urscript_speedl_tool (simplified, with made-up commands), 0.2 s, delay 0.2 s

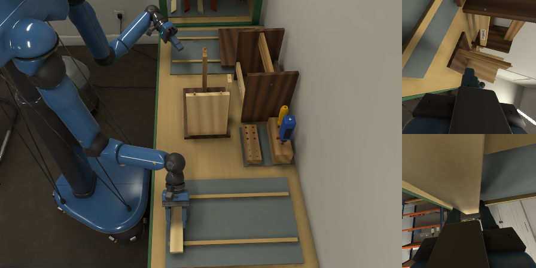R -86 1239 512, 2 70 -71, 100 0 3, 45. L -98 1134 1344, 61 35 -72, 22 -94 -26, 0. Base. Camera 1278, 0 80 59, 100 0 0

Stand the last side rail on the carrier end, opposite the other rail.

right: speedl(in_tool([-0.032, 0.000, -0.032, 0.00, 0.00, 0.00]), a=5)
right: rq_move(161)
left: speedl(in_tool([0.000, 0.000, 0.000, 0.00, 0.00, 0.00]), a=5)
left: rq_move(255)
set_base([0.000, 0.000, 0.00])
